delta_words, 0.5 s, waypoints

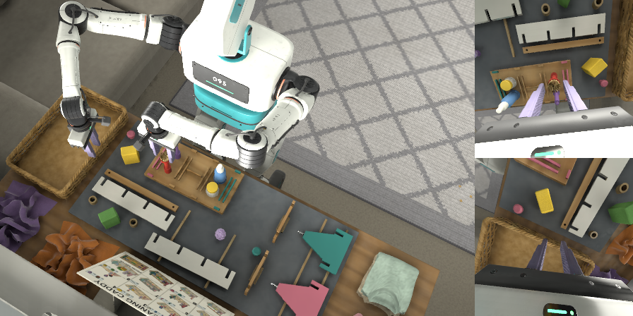R -450 1455 758, 0 100 0, -21 0 -98, 34. L -204 1427 723, 0 100 1, -89 0 45, 48. Base. Camera 1583, 3 89 45, 100 -3 0

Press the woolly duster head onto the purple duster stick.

R right 0 L right 61 up 24 near 76 tipaway 0 open 10 B500500500
